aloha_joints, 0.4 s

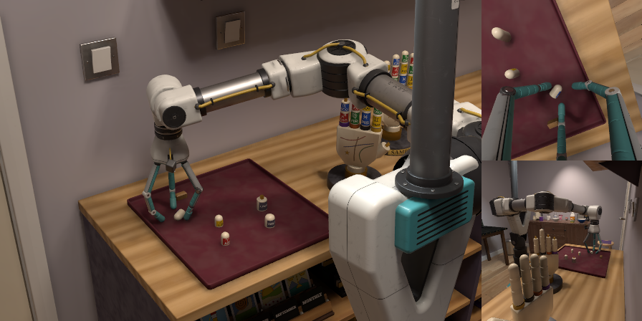R joints 101 12 -103 82 96 -79 37, 659 41 21, 0 0 -100, 85 53 0, 50, tips 0 -32 200, 27 16 199, -27 15 199. Torso joints 264. Base. Camera -454 647 873, 71 -51 -49, -59 -81 -1
[1.771, 0.204, -1.793, 1.425, 1.684, -1.380, 0.648, 0.28, 0.000, -0.032, 0.200, 0.027, 0.016, 0.199, -0.027, 0.015, 0.199, 0.264, 0.000, 0.000, 0.000]

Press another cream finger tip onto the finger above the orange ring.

[1.845, 0.176, -1.788, 1.447, 1.685, -1.452, 0.695, 0.28, 0.000, -0.032, 0.199, 0.027, 0.016, 0.199, -0.027, 0.015, 0.199, 0.264, 0.000, 0.000, 0.000]
